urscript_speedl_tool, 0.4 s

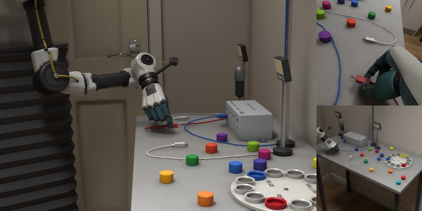R 29 347 1402, 40 92 -4, -9 -1 -100, 1, tips 15 34 124, 16 56 126, 6 44 68, -10 41 61, -21 40 55. Base. Camera 1202, -1 20 98, 100 3 0

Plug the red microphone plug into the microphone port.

speedl(in_tool([0.155, 0.072, -0.084, 0.06, 0.00, -0.12]), a=5)
rq_move(255)
set_thumb([-0.003, -0.017, 0.007])
set_index([-0.005, 0.017, 0.008])
set_middle([0.000, 0.001, -0.012])
set_ring([0.000, 0.002, -0.007])
set_little([-0.001, 0.004, -0.007])
set_base([0.000, 0.000, 0.000])
